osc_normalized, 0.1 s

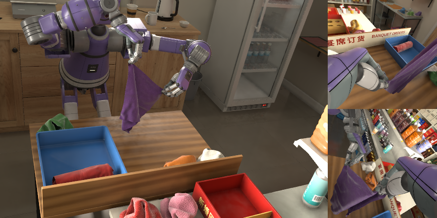R 486 42 385, 17 -4 -99, 63 77 8, 0, tips 13 46 124, 23 48 125, 2 51 128, -13 47 122. L 484 209 229, -31 -60 -74, -95 27 17, 0, tips 15 -40 125, 20 -51 126, 4 -47 125, -13 -47 122. Base. Camera 1634 -404 927, -75 41 -52, 39 91 16

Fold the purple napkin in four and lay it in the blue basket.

[-0.016, 0.006, -0.025, 0.014, 0.016, -0.080, 1.00, 0.000, 0.000, 0.000, 0.000, 0.000, 0.000, 0.000, 0.000, 0.000, 0.000, 0.000, 0.000, -0.018, 0.037, 0.019, 0.054, -0.012, 0.021, 1.00, 0.000, 0.000, 0.000, 0.000, 0.000, 0.000, 0.000, 0.000, 0.000, 0.000, 0.000, 0.000, 0.000, 0.000, 0.000]
